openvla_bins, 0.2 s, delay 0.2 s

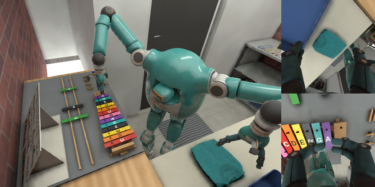R -259 -16 1086, -9 76 64, -35 -63 69, 14, tips 0 -16 129, 12 15 130, -12 15 130. L 383 233 646, -7 76 65, -85 -39 36, 126, tips 0 75 145, 12 -74 147, -12 -74 147. Base. Camera 1646, 8 -76 -65

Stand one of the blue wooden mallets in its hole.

128 128 128 128 128 128 33 128 128 128 128 128 128 128 128 128 128 128 128 128 128 128 255 128 128 128 128 128 128 128 128 128 127 129 120
